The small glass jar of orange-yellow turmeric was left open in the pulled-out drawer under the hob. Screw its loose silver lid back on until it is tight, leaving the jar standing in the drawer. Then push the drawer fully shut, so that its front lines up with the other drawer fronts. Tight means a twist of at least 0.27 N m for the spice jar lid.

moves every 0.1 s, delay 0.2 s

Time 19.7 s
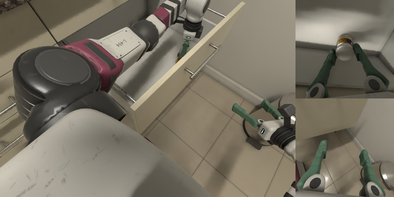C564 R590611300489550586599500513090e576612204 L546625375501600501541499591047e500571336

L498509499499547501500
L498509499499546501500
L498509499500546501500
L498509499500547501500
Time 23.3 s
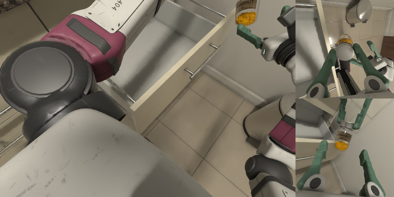C564 R580562341495519598591460512090e575596247 L572553359540590484577458452047e509532336

hold
hold
hold
R499501505
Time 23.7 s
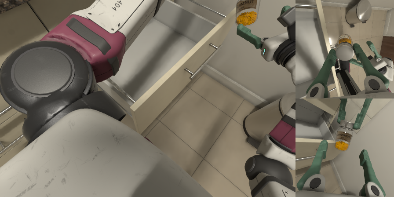C564 R580562341495519598591460512090e575596247 L572553359540590484577457452047e509533336

R498503511
R498505520
R497506527
R497506528
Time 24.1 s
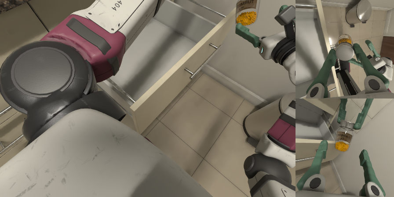C564 R579563344495519598591460512090e574596248 L572553359540590484577457452047e509533336

R498506526
R499504522
R499503517
R499502511
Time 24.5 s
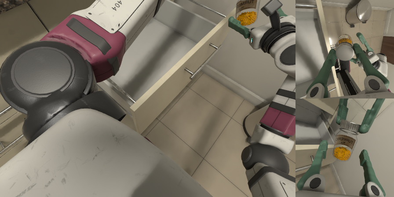C564 R578566355495519598591460512090e572591254 L572553359540590484577457452047e509533336

R499501507
hold
hold
R500500500500500500460
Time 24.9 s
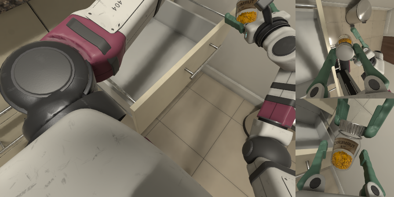C564 R578567361495519598591460512090e572588257 L572553359540590484577457452047e509533336

R500500500500500500460
R500500500500500500460
hold
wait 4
R500499499500500500460
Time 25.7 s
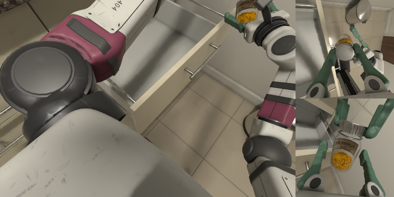C564 R578567362495519598591460512088e572588257 L572553359540590484577457452047e509533336

R500499499500500500464
hold
R500500500
hold
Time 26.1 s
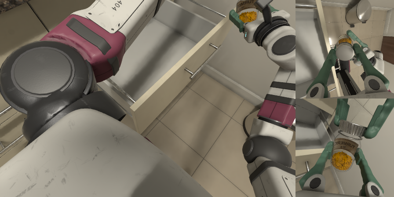C564 R578567361495519598591460512055e572588257 L573553359541590484577457452047e509533336

hold
L499500499
hold
hold
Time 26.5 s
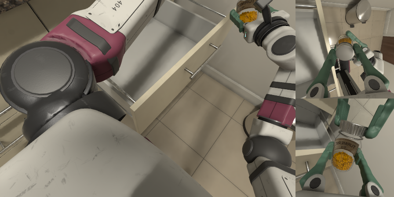C564 R578567361495519598591460512054e572588257 L573553359541590484577457452047e509533336

hold
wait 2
L499499500508518497500
L499499500516536494500
L499499500519543493500
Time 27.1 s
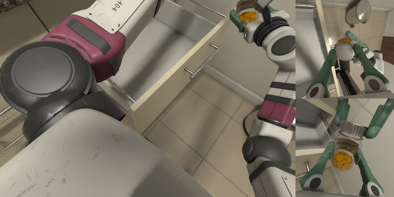C564 R578567361495519598591460512054e571588257 L572553359541590484577457452047e509533336

L499500499520543493500
L499500499520543493500
L499500500520543493500
L499499500520543492500
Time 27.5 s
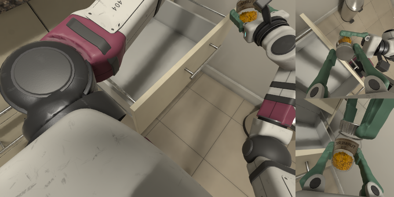C564 R578567362496519598591460512054e571588257 L573553359541590484531470410047e509533336

L499499500520544492500
L499499501520544492500
L499499501519543493500
L499499501520543493500
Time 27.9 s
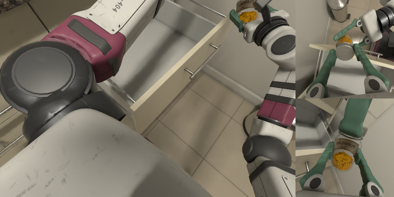C564 R578567362496519598591460512054e571588257 L573553359541590485467499406047e509534336

L499499500520542492500
L499499501517537493500
L499499501514531495500
L499499501513527495500
